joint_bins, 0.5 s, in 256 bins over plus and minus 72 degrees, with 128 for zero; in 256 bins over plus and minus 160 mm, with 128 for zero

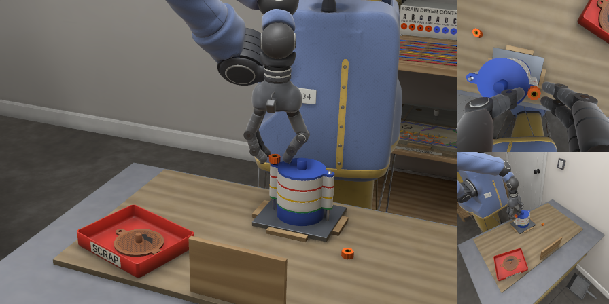R joints 147 28 -121 129 -58 37 -76, 544 -82 172, 0 0 -100, -11 -99 0, 31, tips 0 -28 176, 15 26 178, -15 26 178. Torso joints 448. Base. Camera 2094 103 874, -90 -17 -41, -18 98 -1

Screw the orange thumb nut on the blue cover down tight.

131 126 124 129 133 129 36 53 128 128 128 128 128 128 128 128 128 128 128 128 128
